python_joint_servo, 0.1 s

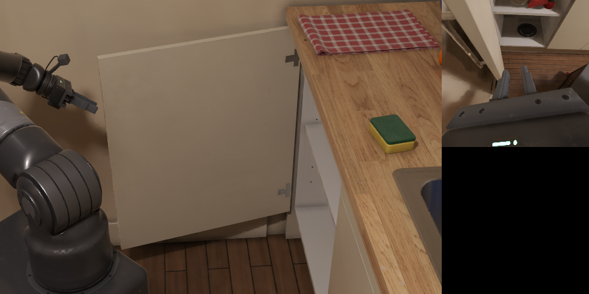R joints -85 76 -44 70 -10 62 98, 514 493 223, 58 -58 -57, -56 -79 24, 26. Camera -480 -830 1260, 61 53 -59, 65 -76 -1
arm.servo_j([-1.487, 1.320, -0.773, 1.219, -0.181, 1.083, 1.703])
arm.gripper.move(0.026)

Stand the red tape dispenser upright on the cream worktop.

arm.servo_j([-1.476, 1.234, -0.741, 1.419, -0.196, 0.953, 1.608])
